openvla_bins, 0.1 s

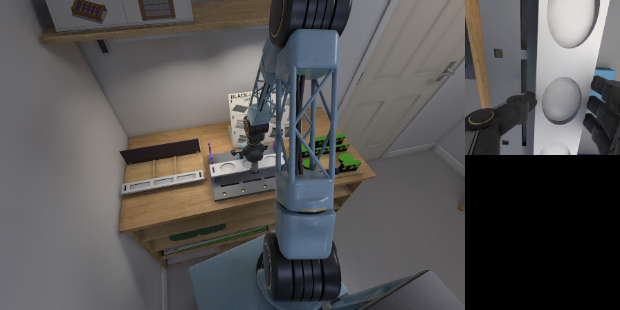R 91 59 1034, 0 64 77, -21 -75 63, 68, tips 0 -19 177, 30 72 178, 0 72 177, -30 72 177. Base. Camera 1780, 0 -64 -77

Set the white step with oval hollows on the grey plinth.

128 129 129 128 128 128 88 128 128 128 128 128 128 128 128 128 128 128 128 128 128 128
